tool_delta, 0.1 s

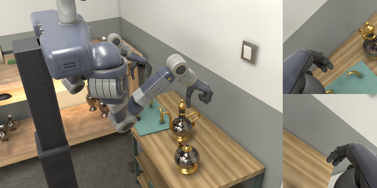R 203 628 1023, -2 100 3, 91 0 41, 66, tips 15 6 124, 24 86 125, 6 87 125, -10 40 66, -21 39 59. L -39 650 1359, 3 100 -4, -97 2 -23, 65, tips 15 -6 124, 24 -84 126, 6 -87 125, -10 -40 66, -21 -39 59. Base. Camera 969, -3 49 87, 100 6 0

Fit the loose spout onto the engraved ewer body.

R466496534500504500492t500505500i500496500m500495500r500500500l500500500 L503481534502504518479t500488500i500512500m500512500r500500500l500500500 B500500500
